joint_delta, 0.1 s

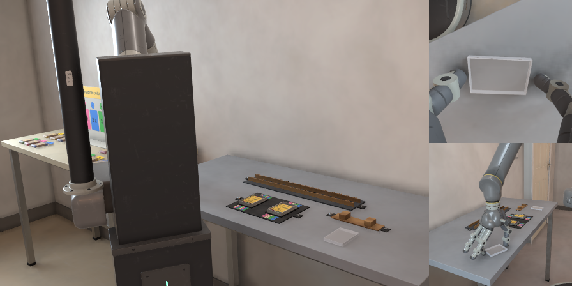R joints 1 37 -22 119 21 33 -56, 498 -156 23, 1 0 -100, 100 6 1, 94, tips 0 -60 176, 30 123 159, 0 57 178, -30 124 157. Torso joints 755. Base. Camera -1118 135 580, 93 -26 -24, -28 -96 -5

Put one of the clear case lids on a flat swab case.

R501499500501501499499499t500502500i500502498m500498500 B500500500
